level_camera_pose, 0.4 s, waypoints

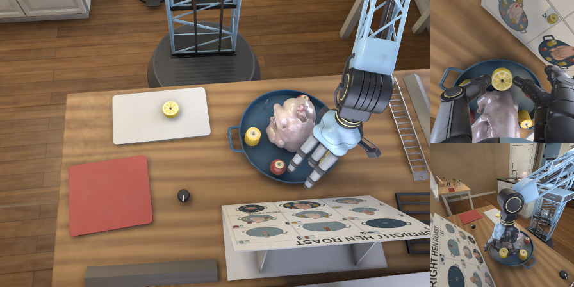R 322 861 347, 2 99 -10, -77 -5 -63, 43, tips 0 -34 176, 30 95 176, 0 32 178, -30 95 176. Camera 949, 3 92 40, 100 -3 0
R581715337502599490423495437043t500500500i500500500m500500500r500500500

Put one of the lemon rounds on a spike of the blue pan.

R581718337502599490422495437028t500508498m500488497
